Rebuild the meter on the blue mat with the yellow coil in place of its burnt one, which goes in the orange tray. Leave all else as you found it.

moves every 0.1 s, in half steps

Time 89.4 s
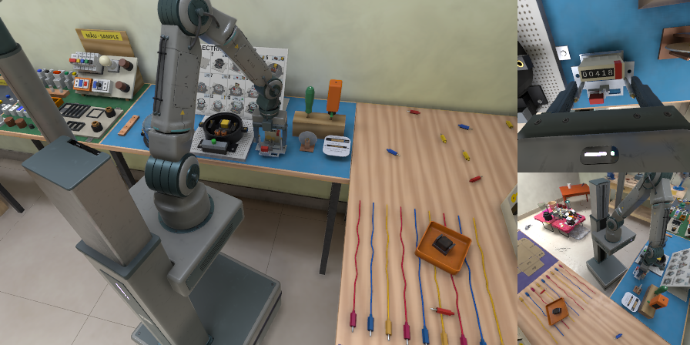C546 R496696471500600500597500475087e452569439

R461436519
R446426526
R433430535
R427444537e455482467
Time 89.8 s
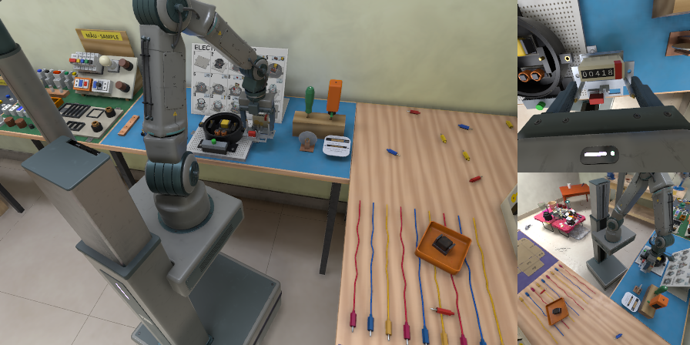C546 R484682477500600500597500475087e442563430

R419462542
R412474545
R408484547
R407490546
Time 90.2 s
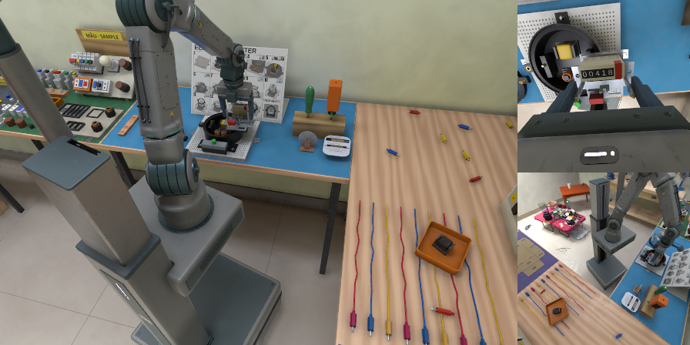C546 R466677486500600500597500475087e435561427

R409494545
R420498540
R445508528
R472518513
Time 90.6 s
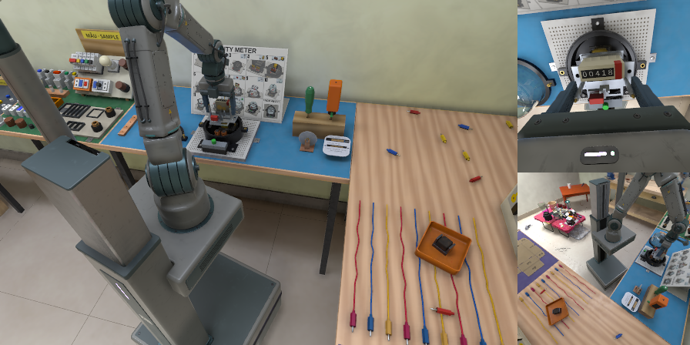C546 R451678494500600500597500475087e430562430

R493516503
hold
hold
hold
R500510500
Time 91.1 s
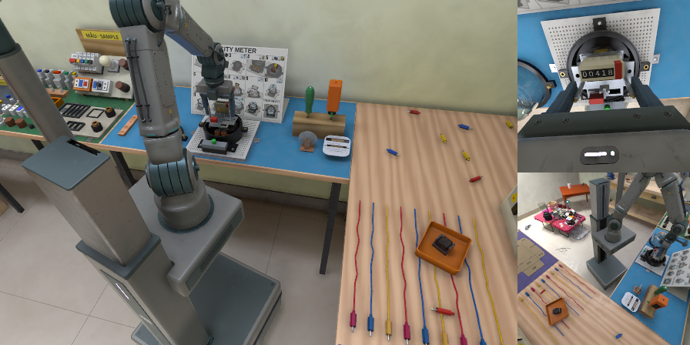C546 R451680494500600500597500475087e429563431

R500524500
R500528500
R501522498
R500512500
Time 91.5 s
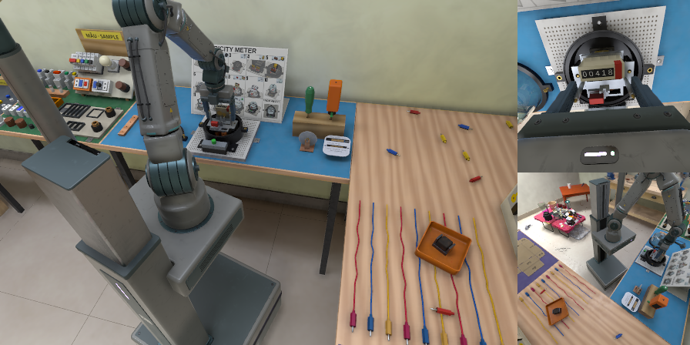C546 R451685494500600500597500475087e429565435

R500506500
R500502500
hold
hold
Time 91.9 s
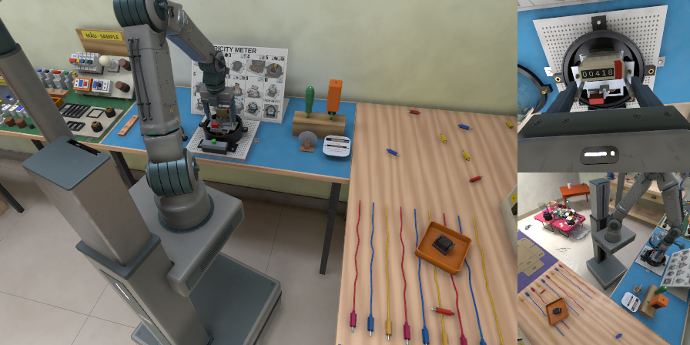C546 R451686494500600500597500475087e429565435

R500500500500500500518
hold
hold
hold
R500496500
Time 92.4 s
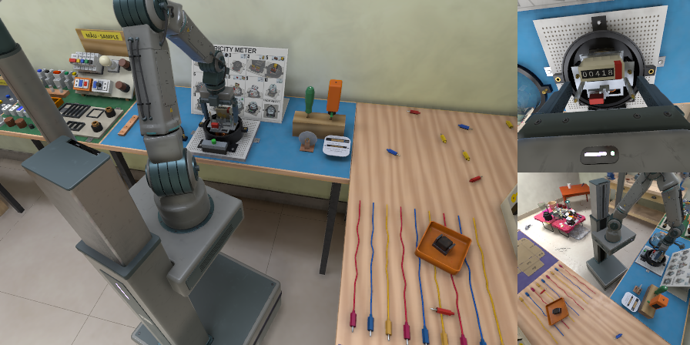C546 R451686494500600500597500475105e429565435

R500480500
R501460498
R504442498500498500500
R512436496500494500460
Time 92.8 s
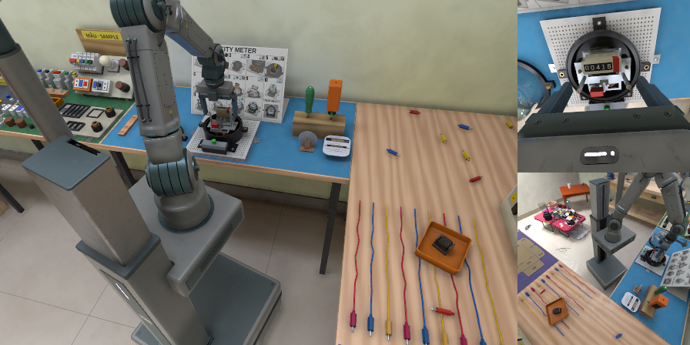C546 R451679494500600500597500475105e430563430

R534444492500480500460
R563456485500464500460
R598464476500444500460
R621466470500432500460
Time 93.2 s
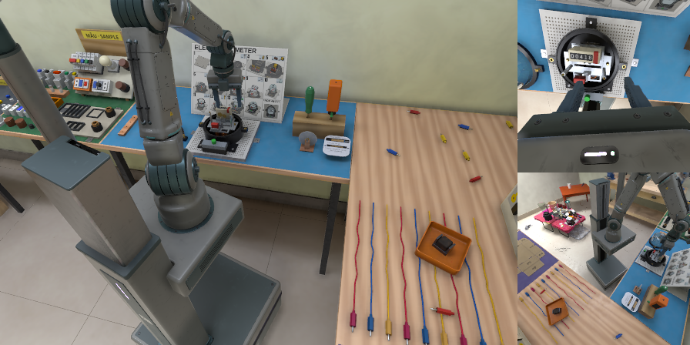C546 R463669491500600500600500500056e434560424

R632466468500426500460e534500499
R634468469498424499488
R632468468498422499500
R635468468500422500500
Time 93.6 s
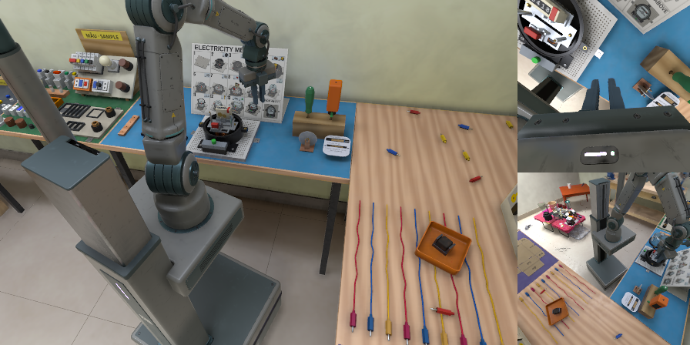C546 R491662484499600500586501551014e442561424

R633466467500422500500
R632468468500422500500
R629476469501424498500
R621494470501430498500
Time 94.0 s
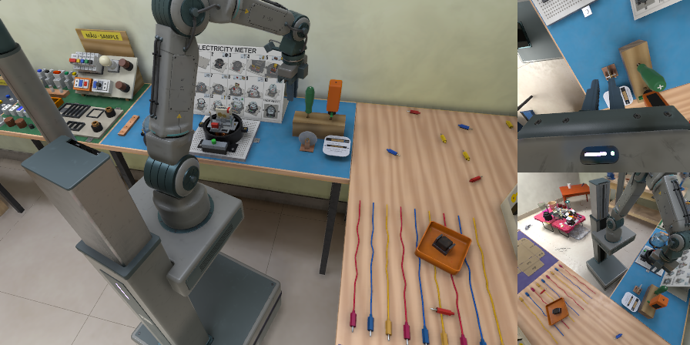C546 R519656477499600500546500589014e454564427

R581546480500452500500
R539596492500476500500
R509618501e528532541
R500610500
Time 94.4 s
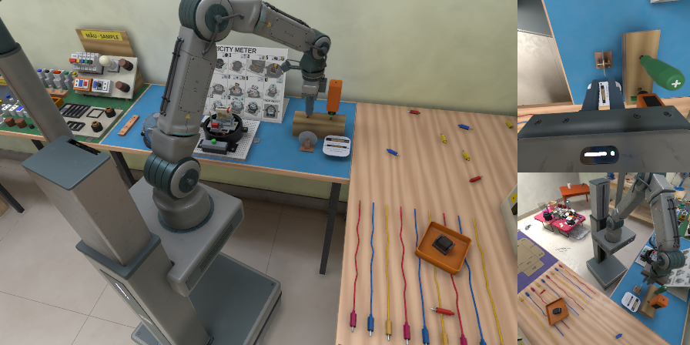C546 R530671474498600500525500597014e465570433

R497584501
R498556499
R498528499
hold
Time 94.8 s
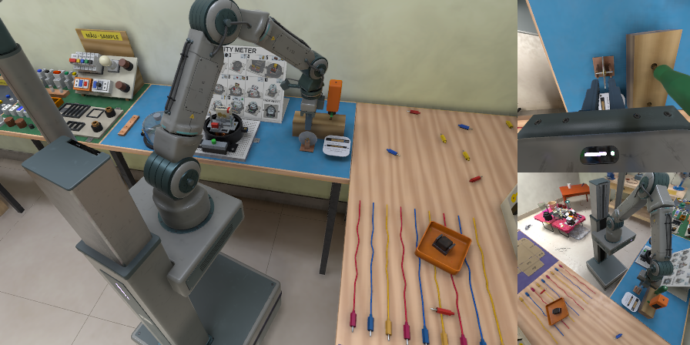C546 R530684474499600500525500597014e468574438

hold
hold
R502516501
R502534501
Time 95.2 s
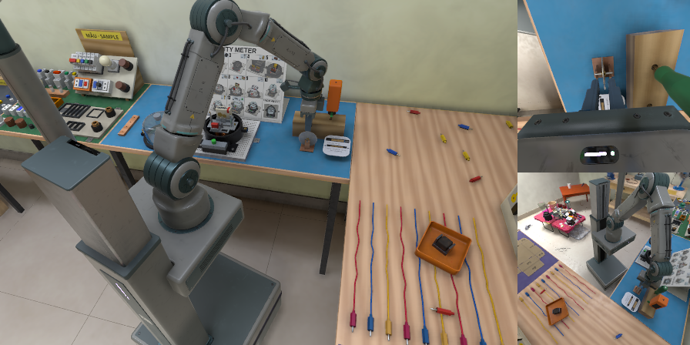C546 R530686474499600500525500597014e469575438

R500540500
R500532500
R498522499
R500512500
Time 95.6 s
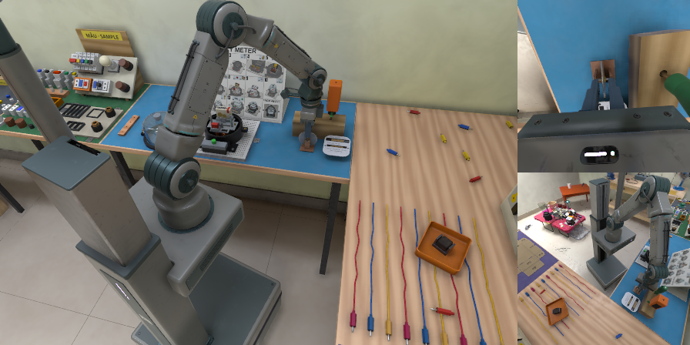C546 R530693474499600500525500597014e471577440

hold
R500500500
R500500500500500500486
hold
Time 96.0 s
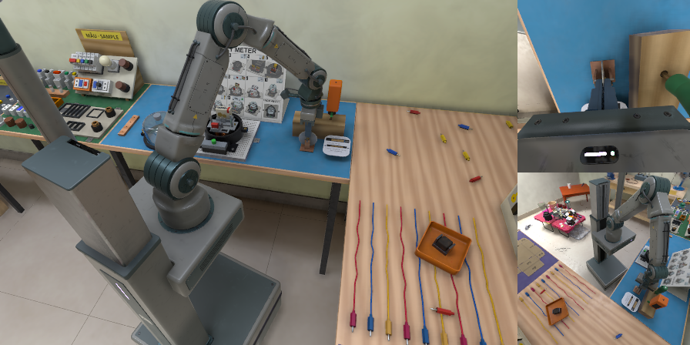C546 R530693474499600500525500597001e471578441

hold
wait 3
R500490500
R500480500
R500464500
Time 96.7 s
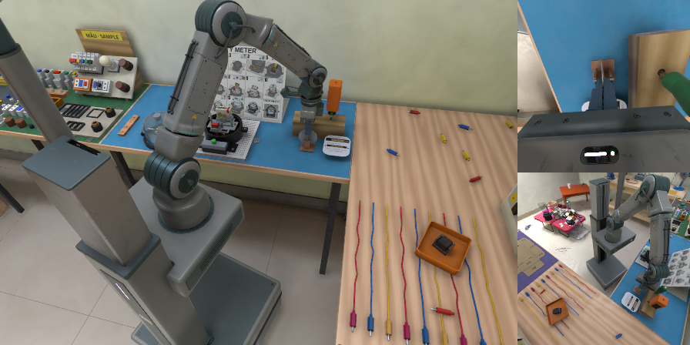C546 R530690474499600500525500597000e471577440

R500452500
R501440498
R498432499
R492434502e471476483
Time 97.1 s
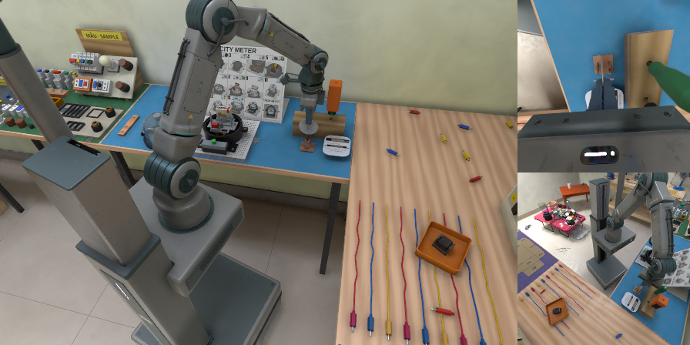C546 R529677474499600500525500597000e467572436

R479440505
R451452513
R420462519
R398466523
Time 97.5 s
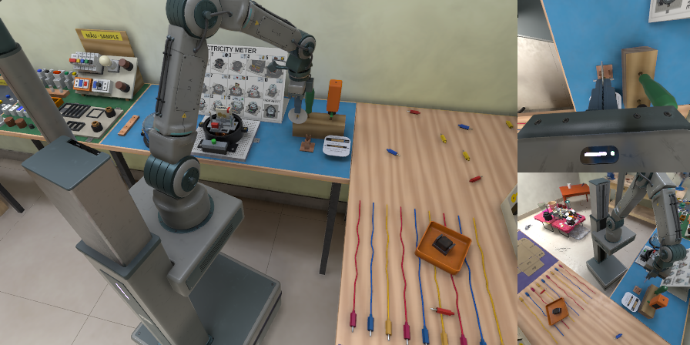C546 R517668477499600500525500597000e458567431

R388466526
R388468526
R388468526
R386468527500500500500
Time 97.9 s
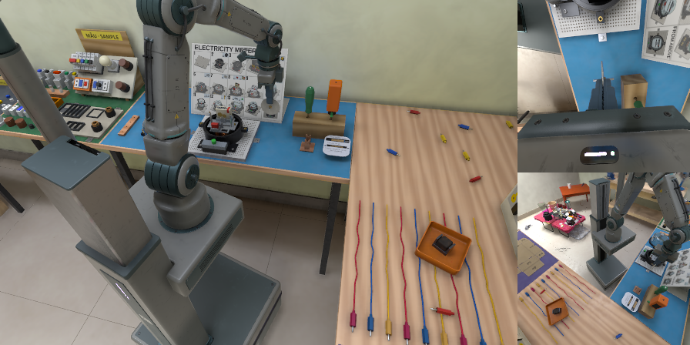C546 R494661483500600500525500597000e447561423

R386468527
R386472527
R386478527
R385486528
